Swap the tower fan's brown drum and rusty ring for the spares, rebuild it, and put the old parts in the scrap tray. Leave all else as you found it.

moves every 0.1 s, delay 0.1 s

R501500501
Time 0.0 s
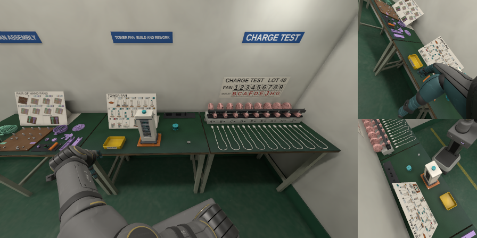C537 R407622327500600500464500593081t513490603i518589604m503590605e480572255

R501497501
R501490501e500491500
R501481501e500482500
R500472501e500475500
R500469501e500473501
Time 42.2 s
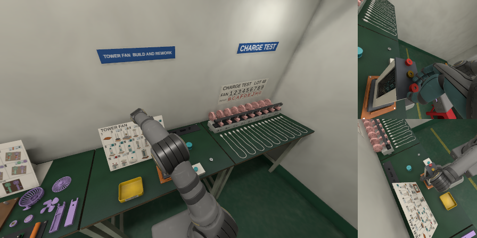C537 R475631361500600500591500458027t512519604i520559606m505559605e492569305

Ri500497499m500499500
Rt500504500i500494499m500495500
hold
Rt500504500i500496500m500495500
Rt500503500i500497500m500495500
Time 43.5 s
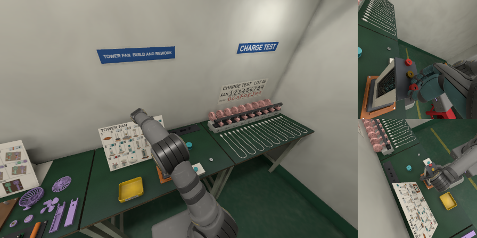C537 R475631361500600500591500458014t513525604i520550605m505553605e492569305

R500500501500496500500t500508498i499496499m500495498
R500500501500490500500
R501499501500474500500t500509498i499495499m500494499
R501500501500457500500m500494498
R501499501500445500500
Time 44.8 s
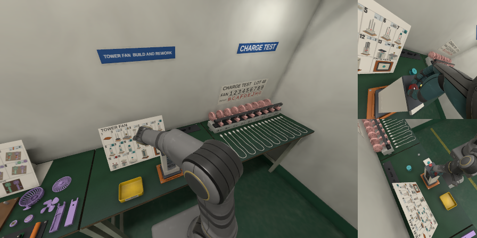C537 R474631361500600500532500595013t514525604i519549605m505551605e518552281

R502500501500448501500
R503500501500453501500
R503500502500457501500t498513496i499494498m500494497
R503500503500460501500
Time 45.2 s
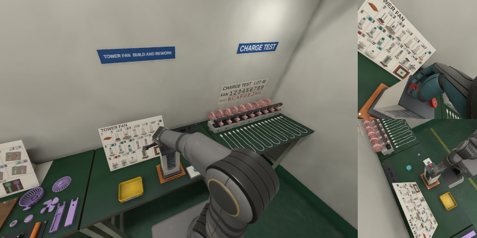C537 R474631361501600499475501597013t514525604i520550605m505551605e523551278

R503500503500462501500
R502500503500460501500
R502500503499458501500t497512496
R501500503500454501500
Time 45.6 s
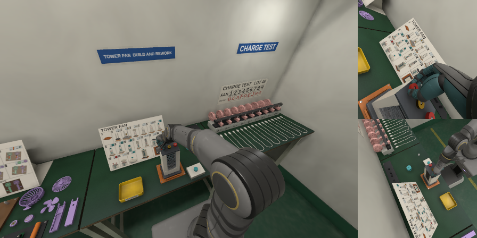C537 R475631361501600500429501570013t514525604i520550605m505551605e523551281

R500499503500449502500e460507525
R500499503500443502500
R500499504500439502500
R501499504500437501500t496512496
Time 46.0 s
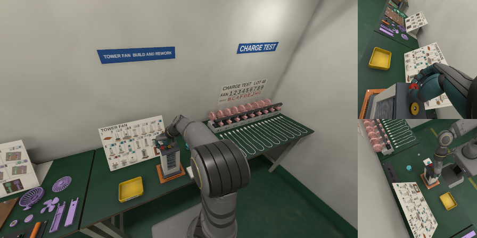C537 R475631361501600500403501524013t514525604i520550605m505552605e514553287

R501500503499437501500
R501500501499436500500
R502500501498437500500
R501500501498439500500
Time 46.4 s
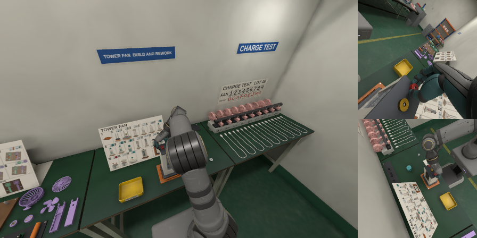C537 R475630361501600502418501442013t512525604i519549605m505552605e500564305

R501500502498456500500e485523522
R500500501499476500500
Ri500495499m500492497
hold
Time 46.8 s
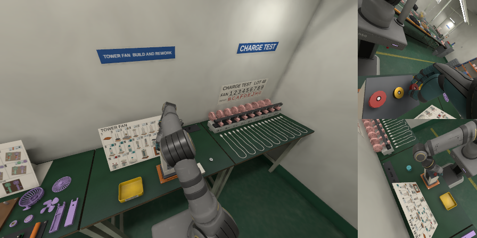C537 R475630361500600501454501411013t511525604i520549605m505552605e496569310

hold
R499500501499502500500t500510498i499497499m499494498
R499500501499504500500t500504499i499499499m500497499
R499499501500507500500t500499500i500501500m500501500
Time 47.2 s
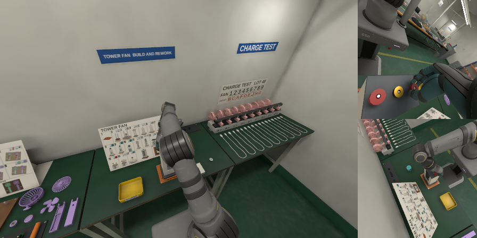C537 R475630361500600500454500411013t512525604i520549605m505552605e496569310

R499499501500512500500i500501500
R499498501500529500500t500498500i500502500m500502500
R499497501500548500500t500498500i500502500m500502500
R500497501500563501500t500495500i500506500m500505500
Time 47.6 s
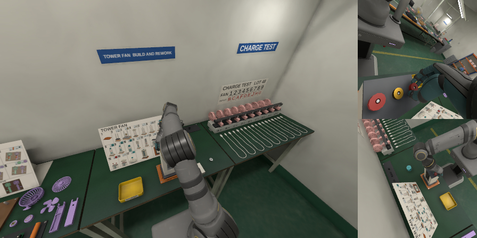C537 R475630361501600500442501419017t512523604i520551605m506555606e498567308

R500498501500568501500t501496500i500509500e524470458
R501499501500569501500i499507500
R501499501500568501500i499503500
R501499501500566501500
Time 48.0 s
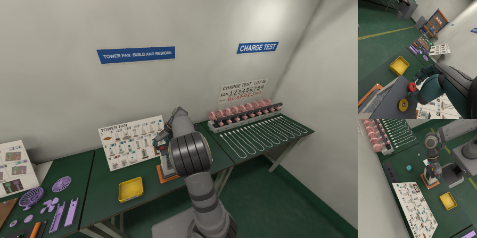C537 R474630361501600500401501483028t512519604i520560605m506559606e505557295

R502500501500563500500i500499500
R501500501500556500500
R500499502501548500500
R498498502502542500500
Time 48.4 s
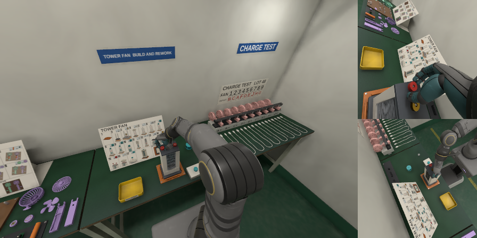C537 R475630361501600498417502556028t512519604i520560605m506560606e521551282

R498497502502540500500
R499498502501540501500
R500498502501541501500
R500499502500542500500
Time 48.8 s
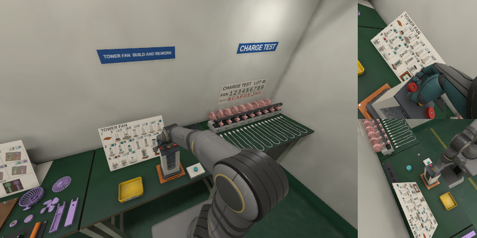C537 R475630361500600499460501591028t512519604i520560605m506560606e525551277

R500499503501549500500
R501499503501558500500
R501499503501566499500
R501499502501569499500
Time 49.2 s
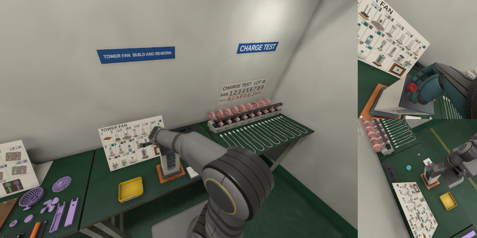C537 R475630361500600499509501600028t512519604i520560605m506560606e520551279

R501500501501570499500
R501501500500570499500
R501501499500570500500
R501502499500570500500
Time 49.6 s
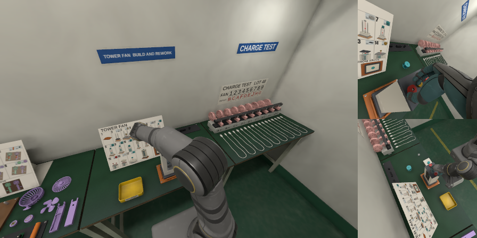C537 R475630362499600500586500552028t512519604i520560605m506560606e502557292

R501502499499569500500
R501502500499567500500
R500502500499550500500
R500501500499528500500
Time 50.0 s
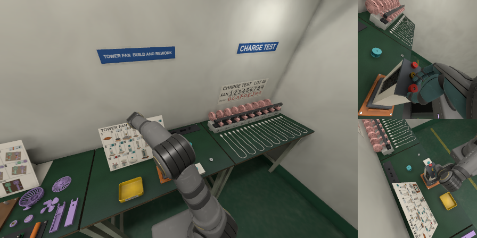C537 R475630361500600501598501482028t512519604i520560605m506560606e494565301

hold
hold
hold
Rt500501500i500498500m500497500
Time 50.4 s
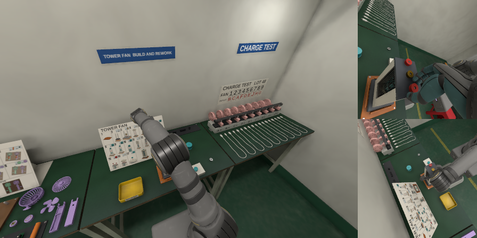C537 R475630361500600500591500458028t512519604i520560605m506559606e492569305

Rt500505500i500494500m500494500
hold
Rt500504500i500494499m500494499
Rt500504500i500494499m500494499
Ri500495500m500499500
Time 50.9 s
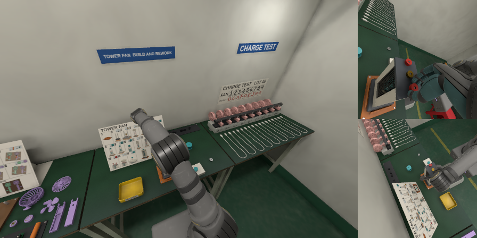C537 R475630361500600500591500458018t513523604i520554605m506554606e492569305

Rt500499500
Rt500502499i500501500m499497499
Rt501507498i499499499m499494498
Rt501511497i499497498m499493497
hold
R501500501500495500500t500509498
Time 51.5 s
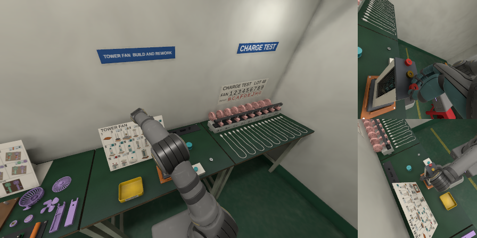C537 R475631361500600500591500458013t513525604i520550605m505552605e492569305

R501500500500489500500m500494498
R500499500500473500500
R500499501500456500500
R501499501500443500500
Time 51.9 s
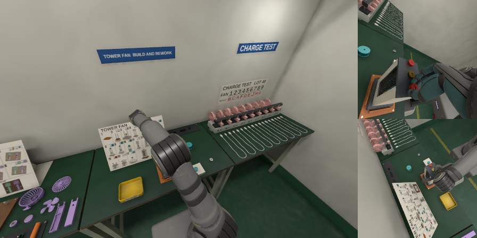C537 R475631361500600500599500485013t513525604i520550604m505552606e494565301

R501500501500438500500
R501500501500437500500
R501499501501437500500t499511497i500496499
R501499501501437500500t499513496m500494497
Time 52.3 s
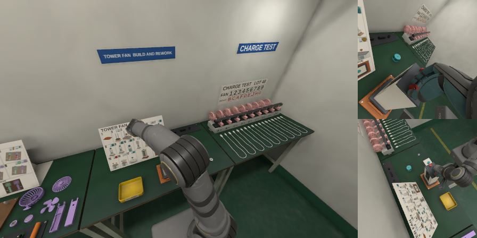C537 R475630362500600500583500556013t514524604i520549604m505551605e504556290

R501499501500437500500
R501500501500437500500
R502500501500438500500t498513496
R502500501501442500500
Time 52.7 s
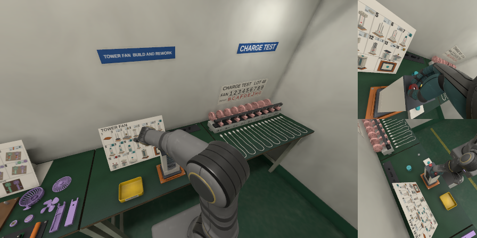C537 R474631361500600499521501598013t514525604i520549604m505551605e518552281

R502500501500448501500
R502500501500453501500
R503500502500458501500
R503500503500460501500
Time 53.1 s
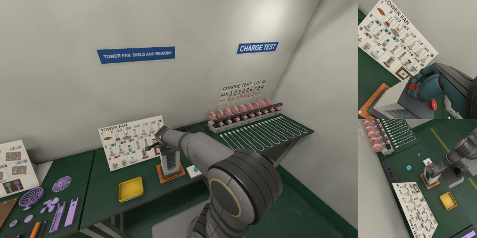C537 R474631361501600499462501592013t514525604i520550605m505552605e524551278

R503500503500462501500
R502500503500460501500
R502500503500457501500
R501500503500454501500
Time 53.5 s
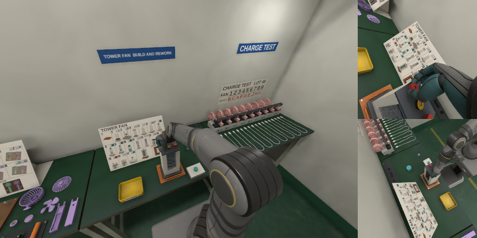C537 R475631361501600499423501564013t514526604i520550605m505552605e523551281

R501499503500448501500e459508526
R500499503500443502500
R500499504500438502500t497512496i498495498
R501499504500437502500
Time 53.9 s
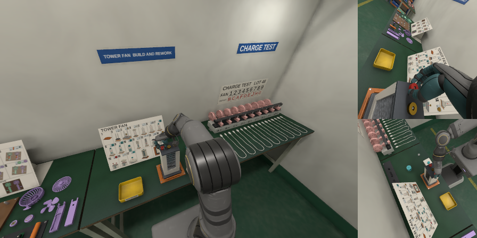C537 R475630361501600500400501504013t514526604i520550605m505552605e509555291

R501500503499437501500
R502500501499437501500
R501500501499437500500e477531538
R501500501499440500500
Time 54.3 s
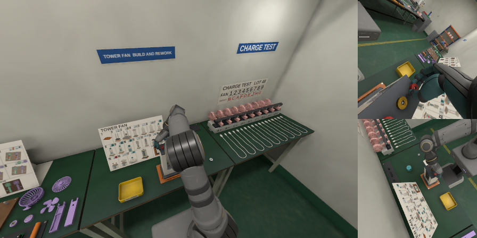C537 R475630361500600501419501441013t512526604i519550604m505553605e501562302

R500500501499458500500
R500500501499478500500
hold
R500500501499498500500
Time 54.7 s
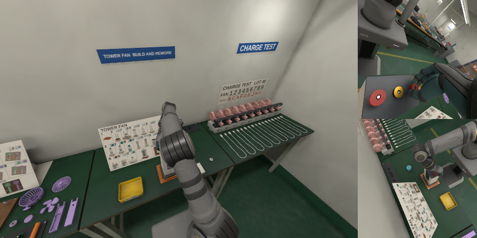C537 R475630361500600501454501411013t512526604i519550604m505553605e497569310

hold
hold
R499500501500503500500t498509498i500496499m500494498
R499500501500505500500t499503499i500499499m500498499
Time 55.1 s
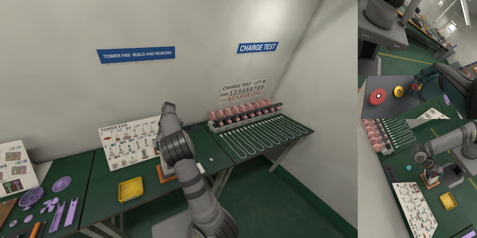C537 R475630361500600500455500411013t512526604i519550604m505553605e496569310

R499499501500507500500t500499500i500501500m500501500
R500499501499511500500t500499500i500502500m500501500
R499498501499529500500t500498500i500502500m500502500
R499497501500548500500t500498500i500502500m500502500e511479476
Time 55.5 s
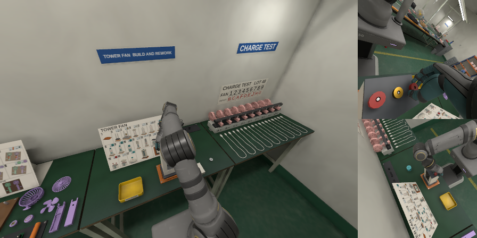C537 R475630361500600500442500419017t513524604i520553605m505555606e498567308

R500497501500562500500t500496500i499504500m500505500
R500498501500568501500i499505500
R501499501500569501500t500497500i500505500
R501499501500569501500
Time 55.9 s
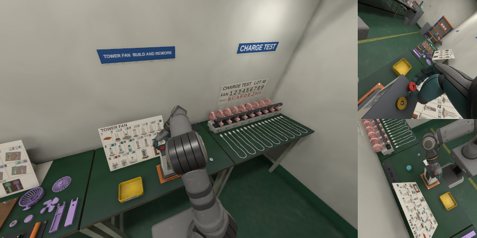C537 R475630361500600500401501483026t512520604i519558605m505560606e505557295

R501499500500565500500
R501500500500561500500
R501500501500555500500
R500499502501548500500
